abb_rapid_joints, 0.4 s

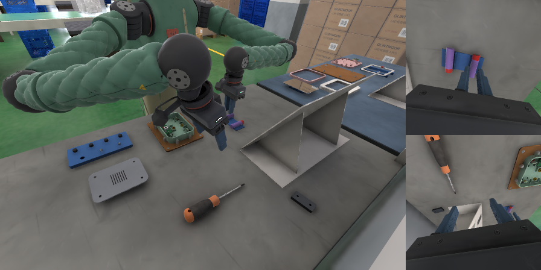R joints 67 59 -52 95 96 -96 -52, 804 -413 173, 2 35 -94, -100 7 0, 73. L joints 76 18 -81 109 78 -98 -11, 634 -121 52, 0 0 -100, -98 18 0, 17. Torso joints 575. Camera 1042 -679 473, -54 54 -64, 69 72 3
T_ROB_R: MoveAbsJ [66.9,58.8,-52.1,94.9,95.6,-96.2,-52.0], vmax, fine, tool0;
T_ROB_R: g_MoveTo 72.6;
T_ROB_L: MoveAbsJ [75.7,18.4,-81.0,109.4,77.8,-98.2,-11.1], vmax, fine, tool0;
T_ROB_L: g_MoveTo 17.4;
Set_torso [574.6];

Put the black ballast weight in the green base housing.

T_ROB_R: MoveAbsJ [68.2,52.4,-52.9,86.3,93.0,-96.1,-56.0], vmax, fine, tool0;
